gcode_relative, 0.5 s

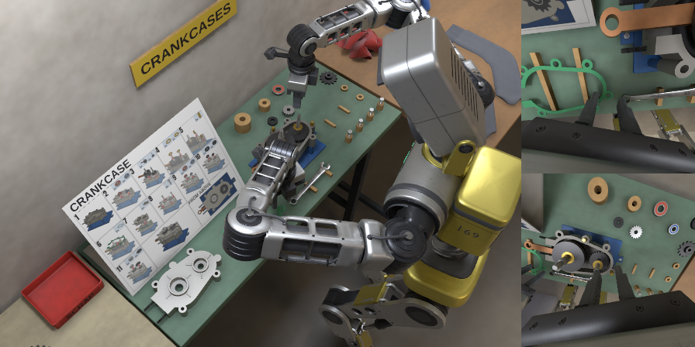R 448 -134 178, 0 0 -100, 30 -95 0, 25. L 370 99 50, 0 0 -100, -49 -87 0, 33. Base. Camera 40 769 1282, 28 -48 -83, -87 -50 0

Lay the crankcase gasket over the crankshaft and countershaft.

T1 G91 G1 X-38.5 Y-53.3 Z-17.0 A0.0 B0.0 C20.0 S25.0
T2 G91 G1 X-0.1 Y-0.4 Z-0.8
